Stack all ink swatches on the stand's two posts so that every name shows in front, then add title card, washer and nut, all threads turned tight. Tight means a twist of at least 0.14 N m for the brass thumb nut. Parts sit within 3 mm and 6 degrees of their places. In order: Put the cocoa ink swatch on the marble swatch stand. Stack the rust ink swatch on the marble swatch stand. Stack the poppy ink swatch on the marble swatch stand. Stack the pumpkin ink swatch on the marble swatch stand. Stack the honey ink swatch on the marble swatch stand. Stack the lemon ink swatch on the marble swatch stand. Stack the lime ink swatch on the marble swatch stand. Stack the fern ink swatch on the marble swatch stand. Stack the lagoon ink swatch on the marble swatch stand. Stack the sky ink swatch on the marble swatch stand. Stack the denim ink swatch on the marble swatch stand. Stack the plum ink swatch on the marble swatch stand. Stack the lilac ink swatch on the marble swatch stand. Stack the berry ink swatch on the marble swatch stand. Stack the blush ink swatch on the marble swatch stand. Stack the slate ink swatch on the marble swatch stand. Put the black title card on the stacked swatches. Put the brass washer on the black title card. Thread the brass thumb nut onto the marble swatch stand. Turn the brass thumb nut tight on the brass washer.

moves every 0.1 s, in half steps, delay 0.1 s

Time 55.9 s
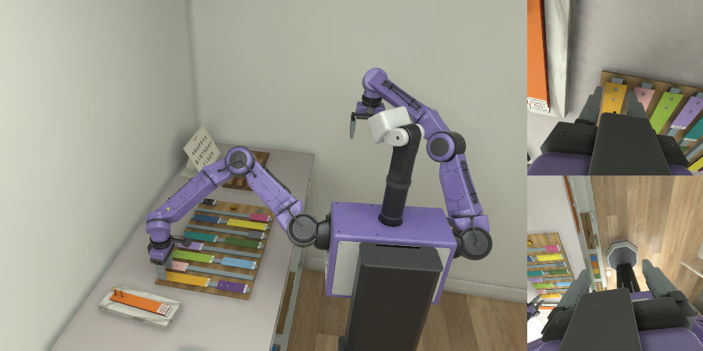C533 R593687608500600500600500491094e637659542 L414780527500600500521500598046e481680550

hold
L500508500
L500518500
L500524500
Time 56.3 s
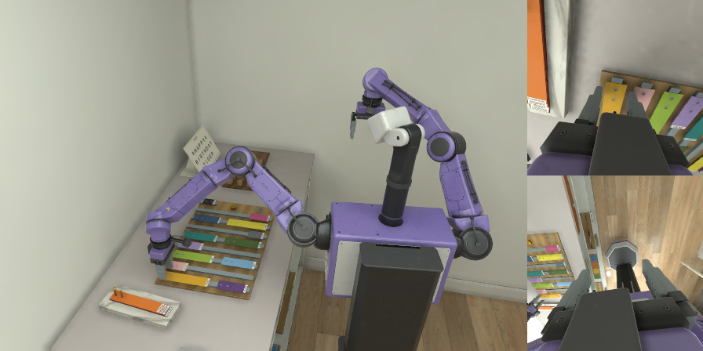C533 R593687608500600500600500491094e637659542 L414780527500600500521500598046e481680550

L500522498
hold
L500506500
hold
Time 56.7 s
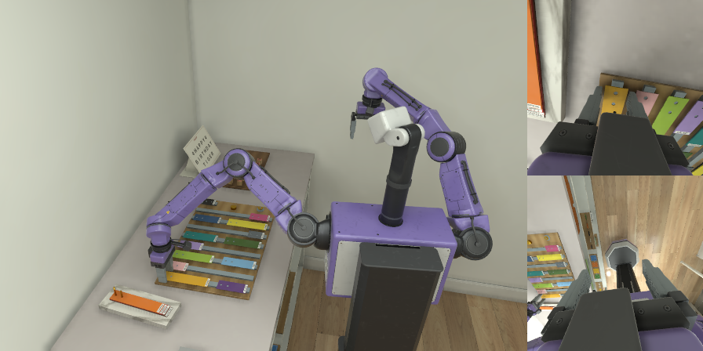C533 R593687608500600500600500491094e637659542 L414784527500600500521500598046e480682550

L500500500500500500488
hold
hold
hold
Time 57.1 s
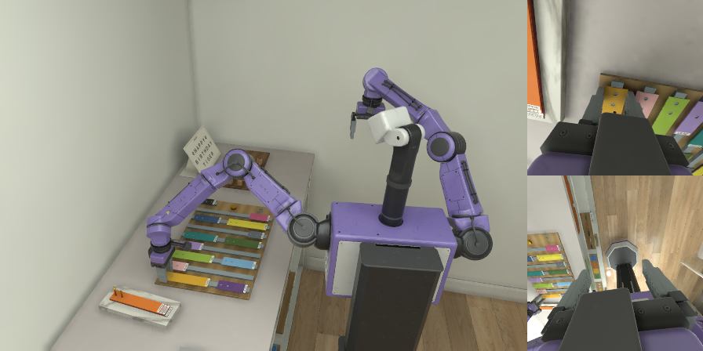C533 R593687608500600500600500491094e637659542 L414784527500600500521500598039e480682550

L500496500500500500494
L500482500
L498460498
L485436489
L469420476500502502500
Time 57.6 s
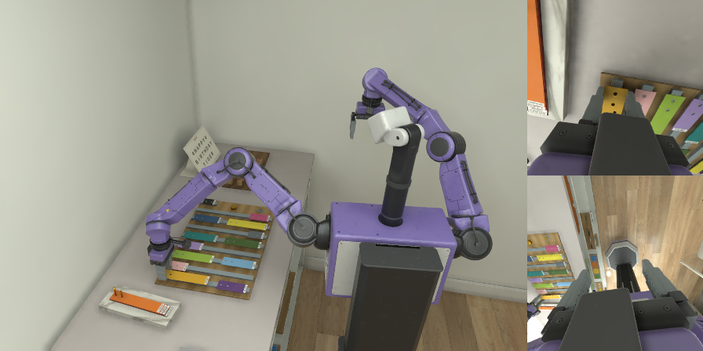C533 R593687608500600500600500491094e637659542 L414780527500600500521500598039e480681550

L444426457502504504500e483494471
L423446442502508504500
L406472429502508506500
L398488425500510508500
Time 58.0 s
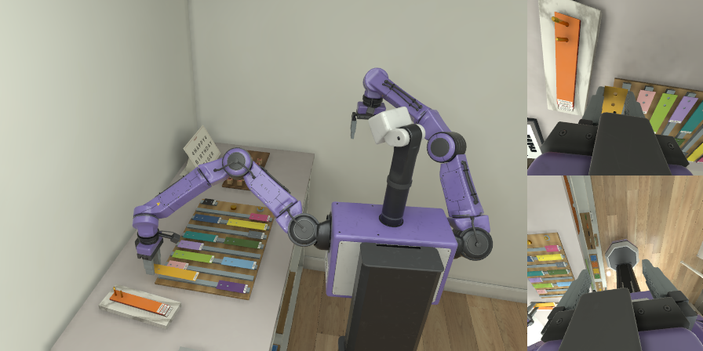C533 R593687608500600500600500491094e637659542 L404769520499600501523499597039e478679545

L396498423500510508500
L400500427502512508500
L413504434502510508500
L429508447
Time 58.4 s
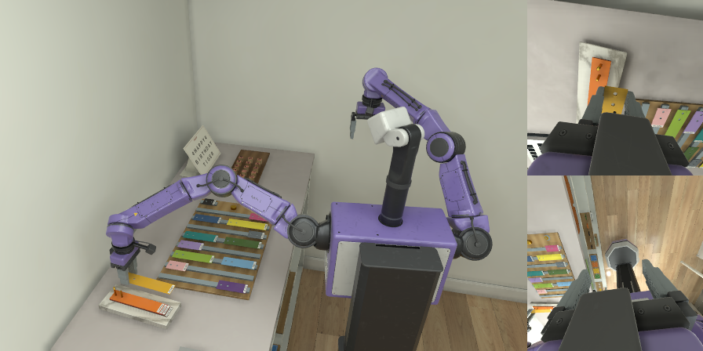C533 R593687608500600500600500491094e637659542 L387768507495600502529499596039e467687532

L456516466
L477520485
L494516496
hold
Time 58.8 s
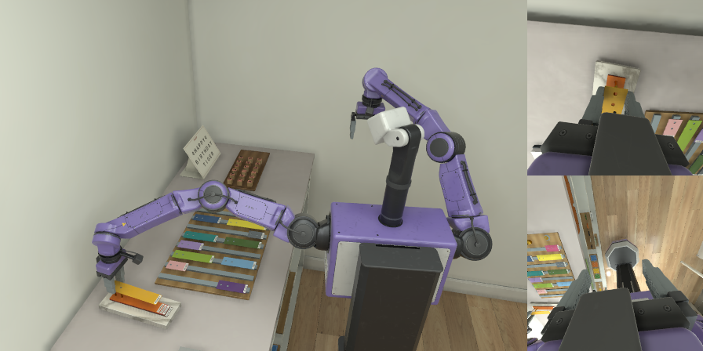C533 R593687607500600500600500491094e637659542 L379770501494600503531499595039e461695524

hold
hold
hold
L498502500
L496506502500502500500
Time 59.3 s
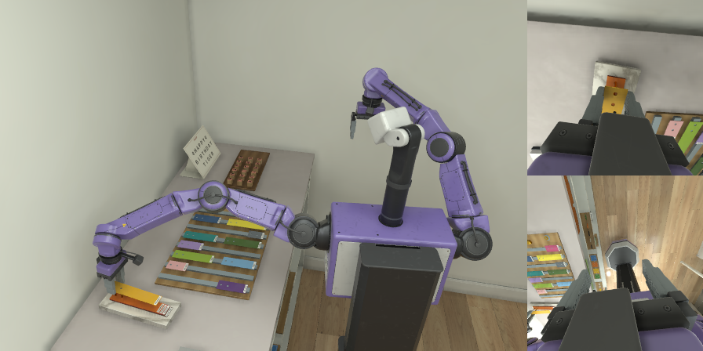C533 R593687607500600500600500491094e637659542 L379771502493600503531500595039e461695524

L494508502
L496510502
L498508500
L500510500
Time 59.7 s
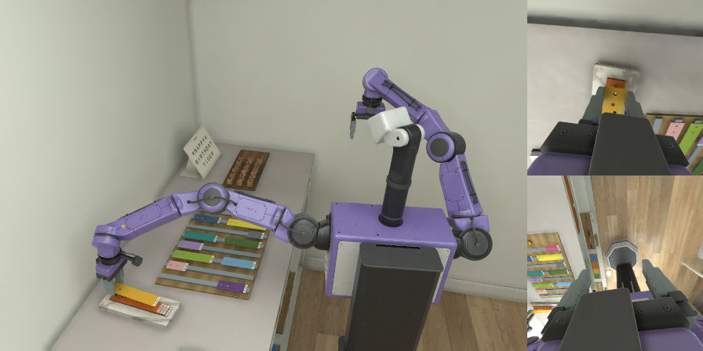C533 R593687608500600500600500491094e637659542 L379773502493600503532500595039e461697523

L502510500
L500510500
L500508500
L498504500
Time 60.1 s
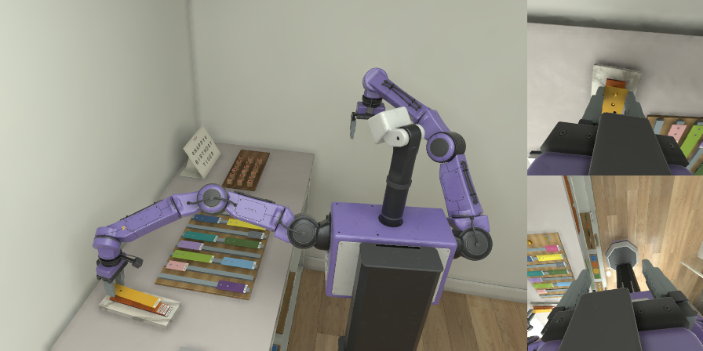C533 R593687608500600500600500491094e637659542 L379774502493600503532500595039e460697523

L496502502
L498502502
L500506500498500496500
L502510500498500492500
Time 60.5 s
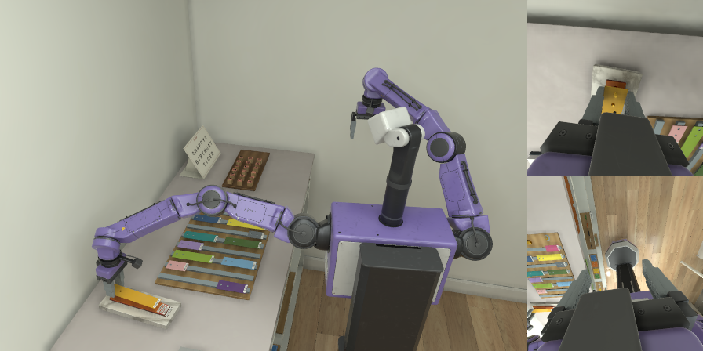C533 R593687607500600500600500491094e637659542 L378775502493600503532500595039e460698522

L502512498495500488500
L502512498495500488500
L502512498
L502512500
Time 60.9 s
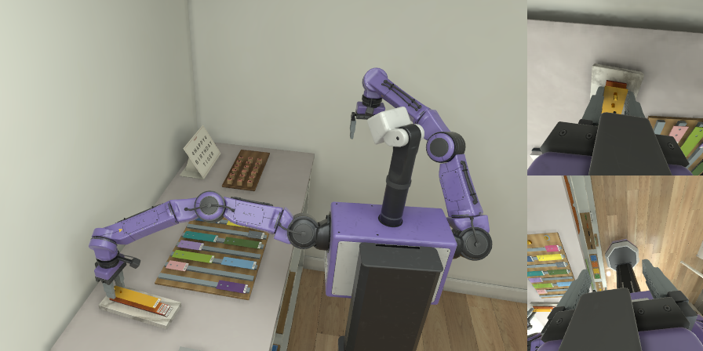C533 R593687608500600500600500491094e637659542 L378777502500600500532500595039e459702520

L502512500
L500512500
L500512500
L500510500
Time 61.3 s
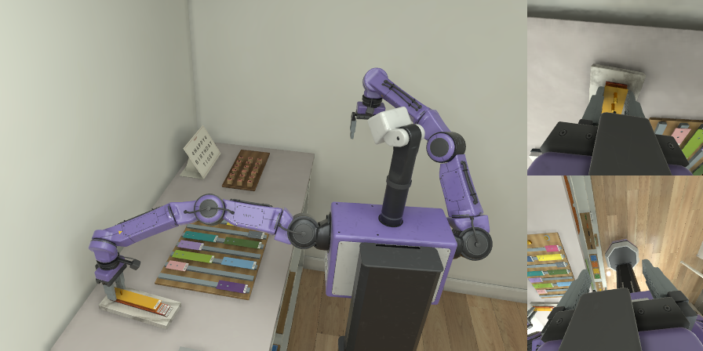C533 R593687608500600500600500491094e637659542 L379779502500600500532500595039e458704519

L500510500
L500508500
hold
hold
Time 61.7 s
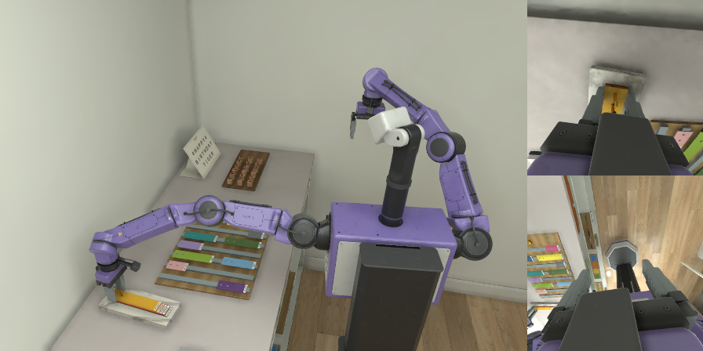C533 R593687608500600500600500491094e637659542 L378781502500600500532500595039e458705518

hold
L502500500500500500510
L502500500500500500508
hold
hold
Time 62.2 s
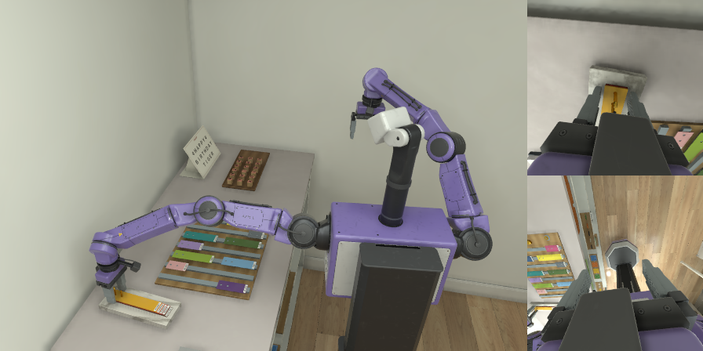C533 R593687608500600500600500491094e637659542 L378781502500600500532500595048e458705518

L500498500
L500480500
L502460500
L508440508
L517434519
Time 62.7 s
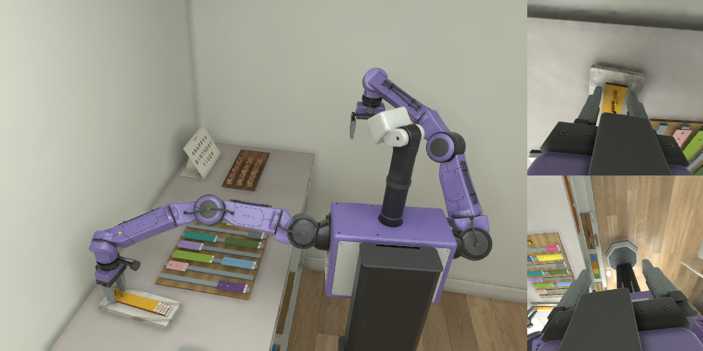C533 R593687608500600500600500491094e637659542 L378779502500600500532500595047e458704519

L540444544
L562462571500498500500e546420584
L581480592
L591494604
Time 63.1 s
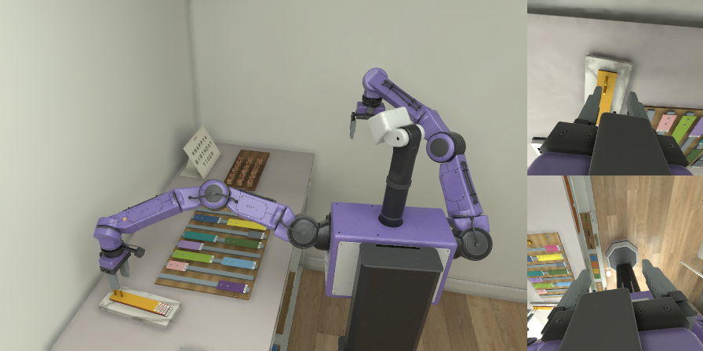C533 R593687607500600500600500491094e637659542 L382770506500600500532500595047e463693527

L595500605500498498500
L595500605500496498500
L593500603e578458574
L591500604500496498500e580466570
